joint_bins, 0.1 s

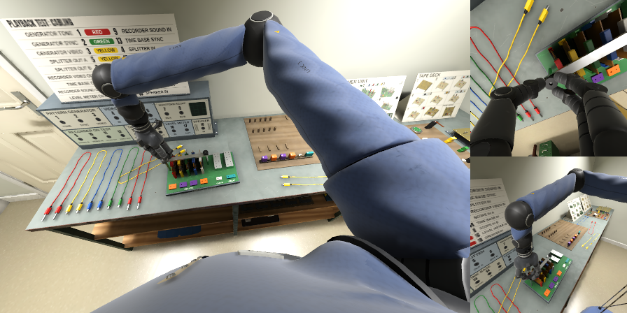R joints 97 -6 -100 94 -80 6 -51, 616 276 138, 0 0 -100, -50 -87 0, 13, tips 0 -17 176, 15 19 178, -15 17 178. Torso joints 704. Base. Head -7 52. Camera 132 -10 713, 61 -7 -79, -12 -99 0

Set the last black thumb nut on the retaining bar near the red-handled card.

128 128 128 128 127 127 162 0 128 128 128 128 128 128 128 128 128 128 128 128 128 128 128
